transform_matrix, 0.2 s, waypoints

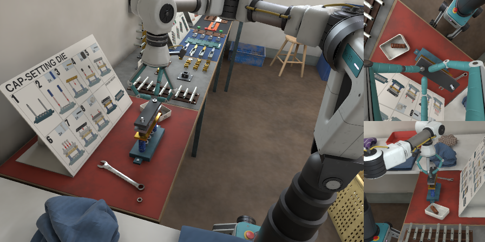R 534 -88 136, 0 0 -100, -9 100 0, 23, tips 0 -18 167, 16 9 167, -16 9 167. Base. Camera 313 574 597, 15 -79 -60, -96 -25 9
matrix: -0.996 -0.089 0.002 0.534 -0.089 0.996 0.003 -0.088 -0.002 0.003 -1.000 0.136; gripper: 0.023; thumb: 0.000 -0.018 0.167; index: 0.016 0.009 0.167; middle: -0.016 0.009 0.167
base: 0.000 0.000 0.000

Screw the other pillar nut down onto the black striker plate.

matrix: -0.926 -0.377 0.000 0.522 -0.377 0.926 0.005 -0.032 -0.002 0.005 -1.000 0.142
